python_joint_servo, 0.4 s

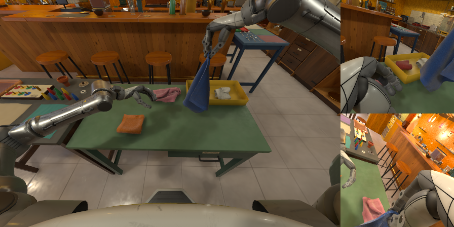R joints 74 69 -41 120 91 -65 19, 615 -157 1216, 12 13 -98, 62 77 18, 0, tips 17 40 135, 25 56 136, 7 56 136, -11 51 132. L joints 37 61 -43 125 71 -37 58, 569 98 987, -22 -72 -66, -94 34 -6, 43, tips 14 -22 134, 25 -81 135, 7 -82 135, -11 -82 131. Torso joints 720. Base. Head 0 50. Camera 132 0 1414, 64 0 -77, 0 -100 0
right.servo_j([1.285, 1.213, -0.721, 2.090, 1.588, -1.136, 0.330])
right.gripper.move(0.000)
right.move_thumb(0.017, 0.040, 0.135)
right.move_index(0.025, 0.056, 0.136)
right.move_middle(0.007, 0.056, 0.136)
right.move_ring(-0.011, 0.051, 0.132)
left.servo_j([0.639, 1.059, -0.755, 2.187, 1.235, -0.638, 1.013])
left.gripper.move(0.043)
left.move_thumb(0.014, -0.022, 0.134)
left.move_index(0.025, -0.081, 0.135)
left.move_middle(0.007, -0.082, 0.135)
left.move_ring(-0.011, -0.082, 0.131)
torso.move(0.720)
base.move(0.000, 0.000, 0.000)
head.move(-0.002, 0.871)

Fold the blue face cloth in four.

right.servo_j([1.287, 1.181, -0.685, 1.985, 1.763, -1.179, 0.068])
right.move_thumb(0.020, 0.062, 0.127)
right.move_index(0.022, 0.042, 0.131)
right.move_middle(0.006, 0.049, 0.133)
right.move_ring(-0.011, 0.052, 0.132)
left.servo_j([0.624, 1.009, -0.742, 2.168, 1.206, -0.630, 1.103])
left.gripper.move(0.038)
left.move_thumb(0.015, -0.024, 0.135)
left.move_index(0.025, -0.079, 0.136)
left.move_middle(0.007, -0.080, 0.136)
left.move_ring(-0.011, -0.080, 0.131)
